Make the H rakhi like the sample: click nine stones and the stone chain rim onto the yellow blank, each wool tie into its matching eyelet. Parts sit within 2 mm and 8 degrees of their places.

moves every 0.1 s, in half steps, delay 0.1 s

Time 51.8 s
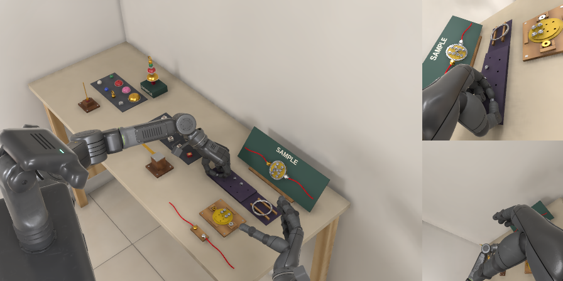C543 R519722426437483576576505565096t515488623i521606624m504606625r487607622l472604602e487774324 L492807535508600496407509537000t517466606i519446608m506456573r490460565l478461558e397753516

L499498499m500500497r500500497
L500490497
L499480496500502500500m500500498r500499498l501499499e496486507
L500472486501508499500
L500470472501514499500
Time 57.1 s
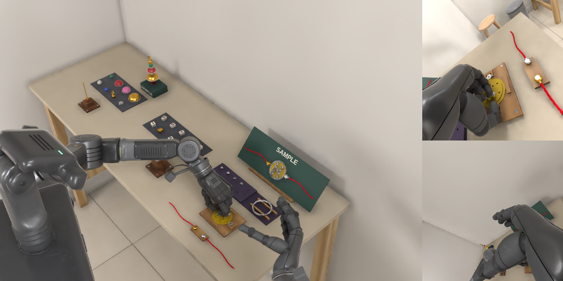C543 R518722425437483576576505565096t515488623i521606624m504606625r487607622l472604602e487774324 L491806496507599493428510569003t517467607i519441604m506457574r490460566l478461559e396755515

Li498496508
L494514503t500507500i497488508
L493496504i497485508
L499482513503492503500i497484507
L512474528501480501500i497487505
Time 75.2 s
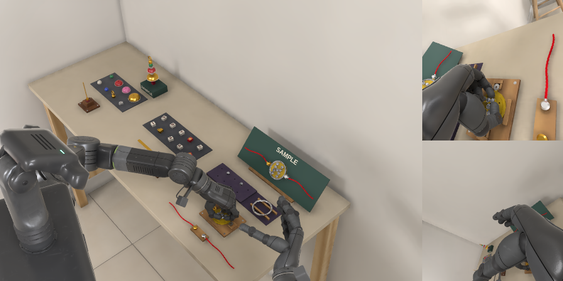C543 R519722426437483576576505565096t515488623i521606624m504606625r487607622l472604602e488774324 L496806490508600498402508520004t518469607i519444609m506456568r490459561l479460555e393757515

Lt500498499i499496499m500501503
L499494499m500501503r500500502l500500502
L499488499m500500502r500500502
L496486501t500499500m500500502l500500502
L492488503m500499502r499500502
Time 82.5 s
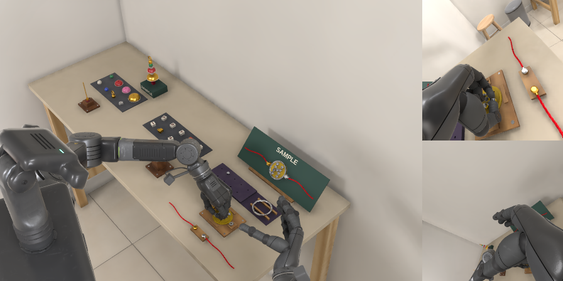C543 R519722426437483576576505565096t515488623i521606624m504606625r487607622l472604602e487774324 L490805492506600494428508569000t518465606i519445608m507456569r490459561l479460555e395754516

L500506497
hold
L499500499
hold
hold
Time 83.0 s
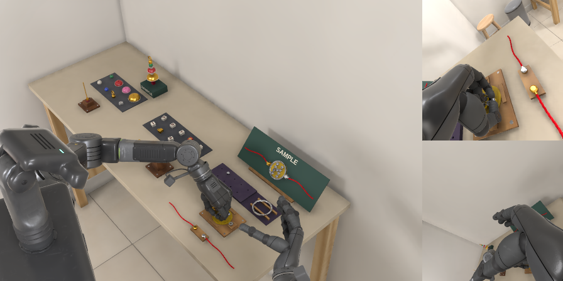C543 R519722426437483576576505565096t515488623i521606624m504606625r487607622l472604602e487774324 L490806492506600494428508569000t517465606i519445608m507456569r490459561l479460555e395755515

Lt500499500i500502499
Lt501500500i500501500
Lt500501500i500499500
Lt500502500i500498500
Lt500503501i500497500
Lt500503500i500496500
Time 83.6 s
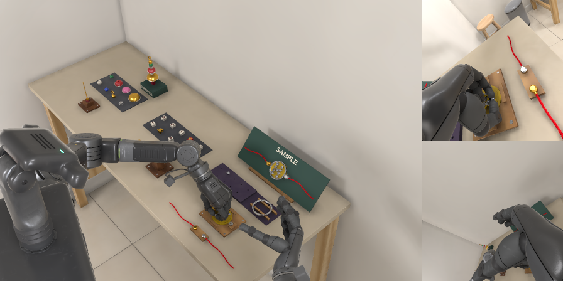C543 R519722426437483576576505565096t515488623i521606624m504606625r487607622l472604602e487774324 L490806492506600494428508569001t518466606i519445608m507456569r490459561l479460555e395755515

Lt500501500i499495500m500500502r500500502l500500502
Lt500499500m500500504l500501502
L500494497t500498500m500500504r500500502l500501503
L500488497r500500502
L499486501m500500502r500500502l500500502
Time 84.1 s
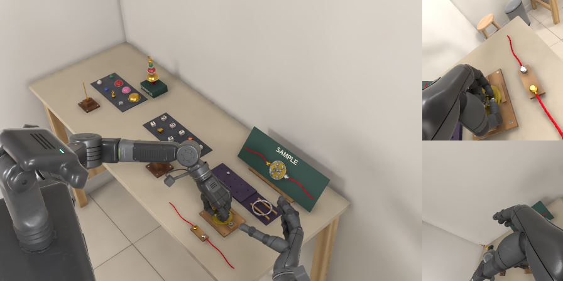C543 R519722426437483576576505565096t515488623i521606624m504606625r487607622l472604602e487774324 L490806492506600494428508569005t518468607i518439608m507456572r490459563l479461558e395755515

L493486507i500501499
L489490511r500501501
L486496514r500501501
L489500511
L494504506
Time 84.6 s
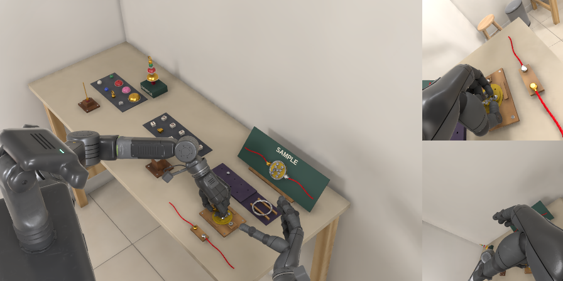C543 R519722426437483576576505565096t515488623i521606624m504606625r487607622l472604602e487774324 L488803494506600494428508569004t518467606i518439608m507456574r490460566l478461559e393753516

L497510500
L500516497
L499520499
L497526500
L496528501i500498503
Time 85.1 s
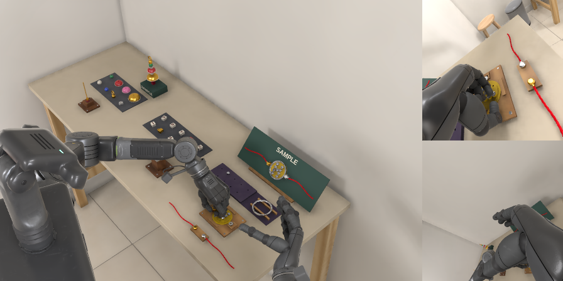C543 R519722426437483576576505565096t515488623i521606624m504606625r487607622l472604602e487774324 L488805495507600494428509569004t518467606i518440605m507456574r490460566l478461559e393754516

Li499498505
L494524503i499497506
Li498496507
Li498495508
L494514503t500507500i497487508
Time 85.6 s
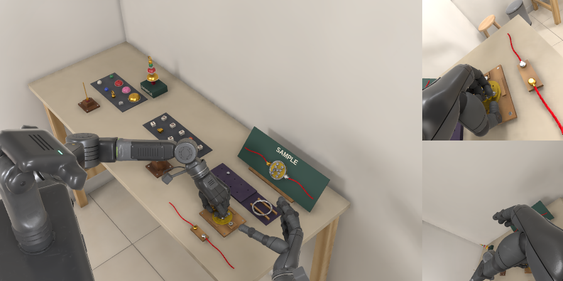C543 R518722425437483576576505565096t515488623i521606624m504606625r487607622l472604602e487774324 L489806495508599493428510569003t518467606i519441603m507456574r490460566l478461559e393754516

L494496503i497485508
L499482513501496504500i497484508
L508476530501486501500i497487505
L516476555500478500500i499495501
L522478577500474500500i501505496e509482508
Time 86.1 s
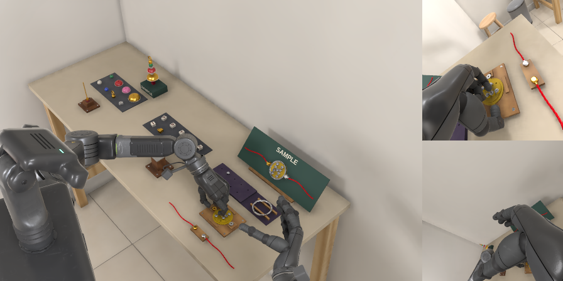C543 R519722426437483576576505565096t515488623i521606624m504606625r487607622l472604602e487774324 L489803498506600494425509566018t518474606i516425612m507456574r490460566l478461559e393753517

L525486592500474500500i502508496
L527492596503476500500
L527498593501476499500
L527502596500476500500
L522508583500476500500
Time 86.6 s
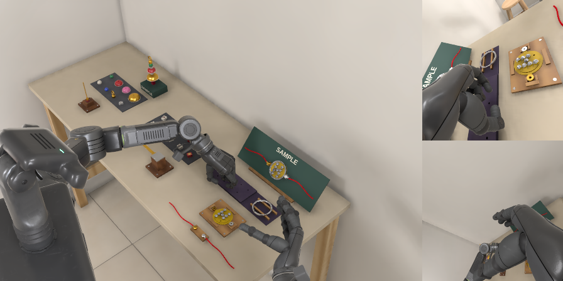C543 R519722426437483576576505565096t515488623i521606624m504606625r487607622l472604602e487774324 L496800522507600495412509547015t518474606i517432608m507456574r490460566l478461559e398750518

L518510565503474500500
L511514541503478500500
L506514520503484500500
L503510508501490499500
hold
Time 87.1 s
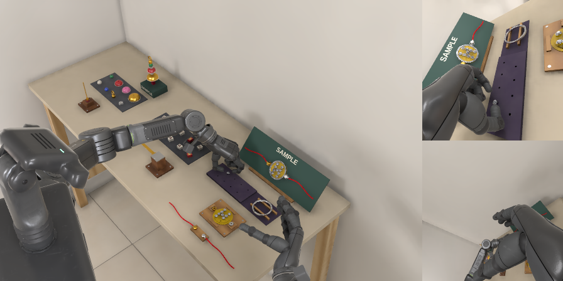C543 R519722426437483576576505565096t515488623i521606624m504606625r487607622l472604602e487774324 L500804537508600497405508528015t518474606i517432608m507456574r490460566l478461559e404751516

hold
hold
hold
L500502497t499501500i500503499
L501508496t499498500i500506500
L501510496t500498500
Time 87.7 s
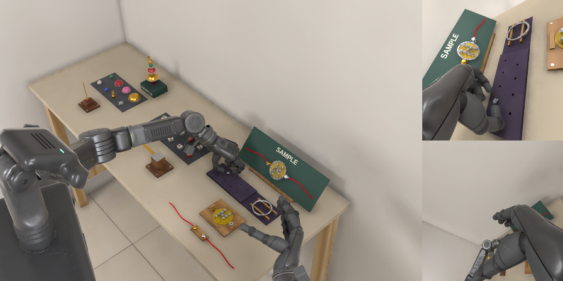C543 R519722426437483576576505565096t515488623i521606624m504606625r487607622l472604602e487774324 L500805538508600497404509527015t518474606i517433608m507456574r490460566l478461559e404751516

L500506497t501496500i501505500
L499502499t501496500i501506500
L499502499i501505500
Lt500497500i501505500
Lt500497500i501505499
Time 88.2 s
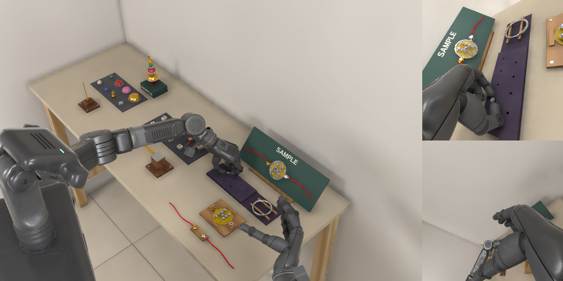C543 R519722426437483576576505565096t515488623i521606624m504606625r487607622l472604602e487774324 L500807538508600497404509527005t518469606i519442608m507456574r490460566l478461559e405752516

Lt500497501i500505500
L500500497t500496501i500505500
Lt500500499i500501499
Lt500499499i500502498m500500498r500500498l501500498
Lm500500497r500500497
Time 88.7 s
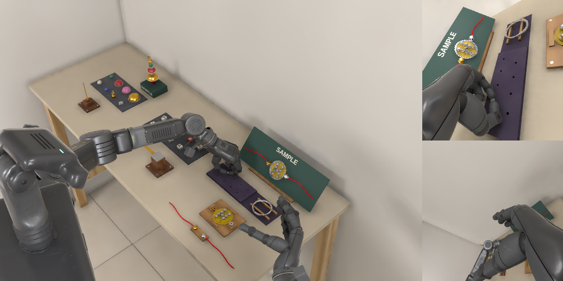C543 R519722426437483576576505565096t515488623i521606624m504606625r487607622l472604602e487774324 L501807537508600497404509527000t517467607i519446609m507456574r490460566l478461559e405752516

L499498499t500497500m500500497r500500497l501500497
L499490496i501503499m500500497r500499497
L499480496
L497474486t500498499m500500498l500499499
L495470470
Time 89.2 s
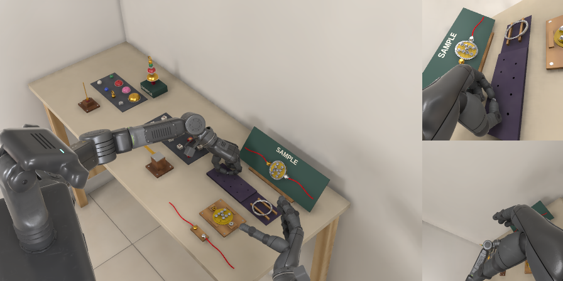C543 R519722426437483576576505565096t515488623i521606624m504606625r487607622l472604602e487774324 L500806537508600497404509527000t517466607i519446608m507456570r490459562l479461556e404752516

L491474446
L490478427500498500500e462488510
L487484418
L487486415
L487492415
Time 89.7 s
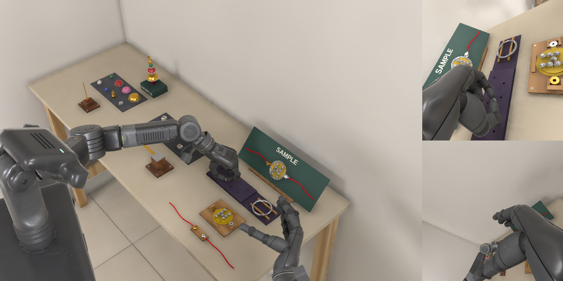C543 R519722426437483576576505565096t515488623i521606624m504606625r487607622l472604602e487774324 L498800523508600498404509526000t517466607i519446608m507456569r490459561l479460555e396749518

L489494417500498500500
L489496417
L489500417
L489508417
L489514420499498501500
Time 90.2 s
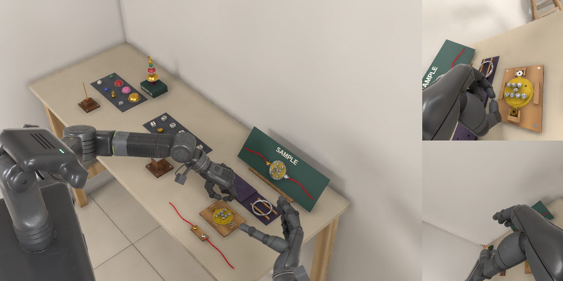C543 R519722426437483576576505565096t515488623i521606624m504606625r487607622l472604602e487774324 L495799501508600498404509525000t517466607i519446608m507456569r490459561l479460555e391750518

L492516442
L495514465
L497512483
L498510493
hold
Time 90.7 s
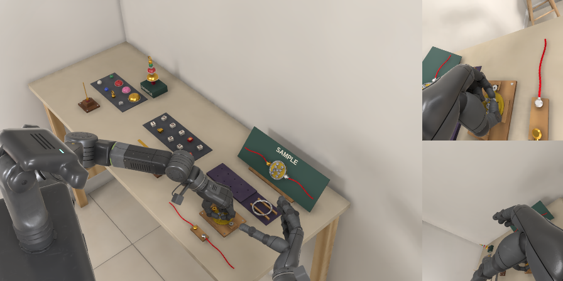C543 R519722426437483576576505565096t515488623i521606624m504606625r487607622l472604602e487774324 L494803488508600498403508524000t517466607i519446608m507456569r490459561l479460555e392754516

hold
hold
L499500499
L501502499
L501506499
L500506497
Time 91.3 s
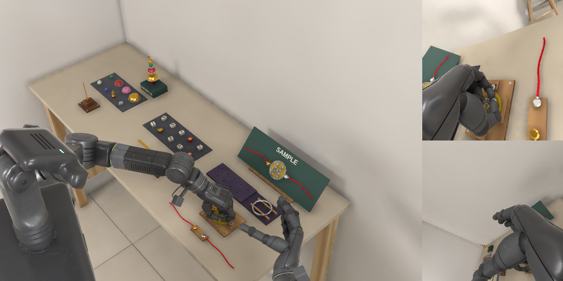C543 R519722426437483576576505565096t515488623i521606624m504606625r487607622l472604602e487774324 L494805488508600498403508524000t517466607i519446608m507456569r490459561l479460555e392755516

L499504499
hold
hold
Lt500499499i500501499
Lt500500501i500501500
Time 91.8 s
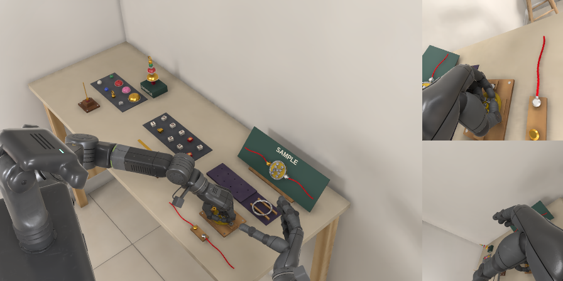C543 R519722426437483576576505565096t515488623i521606624m504606625r487607622l472604602e487774324 L494806488508600498403508524000t517466607i519446608m507456569r490459561l479460555e392755515

Lt500501500i500499500
Lt500502500i500498500
Lt500503500i500497500
Lt500504500i500495500m500500501r500500501
Lt500501500i499495500m500500503r500500502l500500502
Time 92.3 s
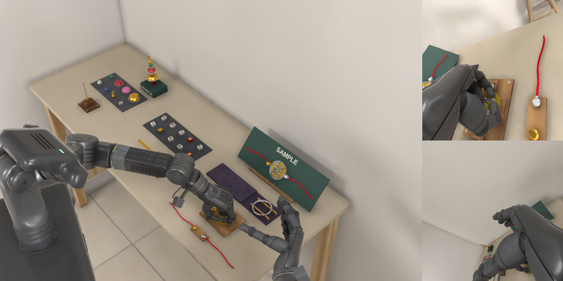C543 R519722426437483576576505565096t515488623i521606624m504606625r487607622l472604602e487774324 L494806488508600498403508524004t517469607i519443608m507456569r490459561l479460555e392755515

Lt500498500m500500504l500501503
L499494499r500500502
L499488499m500500502r500500502
L497486500r500500502l500500501
L492488503
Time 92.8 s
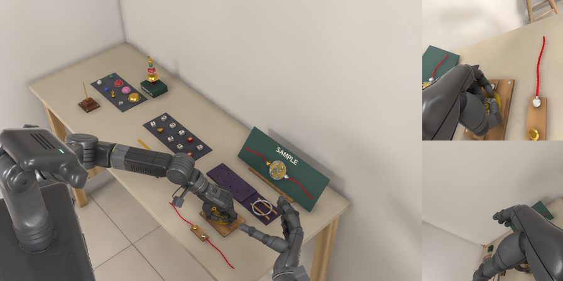C543 R519722426437483576576505565096t515488623i521606624m504606625r487607622l472604602e487774324 L494805488508600498403508524005t517468607i518439609m507456573r490459564l479461558e392755515

L485492504r500501501
L480494506m499500501
L482498505
L490504502
L497510500i500500499
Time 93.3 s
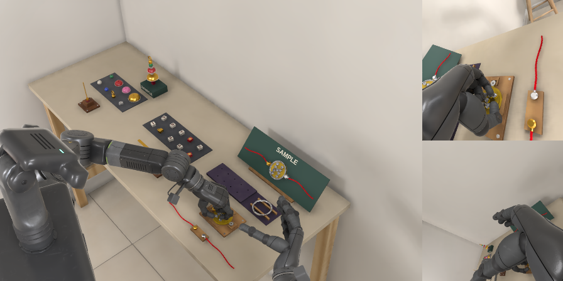C543 R519722426437483576576505565096t515488623i521606624m504606625r487607622l472604602e487774324 L490804489508600498403508524005t518467607i518439609m506456574r490460566l478461559e388753517

L500516500
L499522501
L497528500
L496528501i499498503
Li498498505
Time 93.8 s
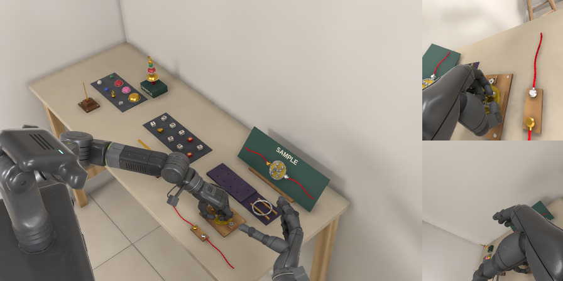C543 R518722425437483576576505565096t515488623i521606624m504606625r487607622l472604602e487774324 L491806489509600497403510524004t518467607i519441604m506456574r490460566l478461559e388754516

Li498497507
Li498496508
Li498495508
L492514503t500506500i497486508
L493496502t499511501i495477507
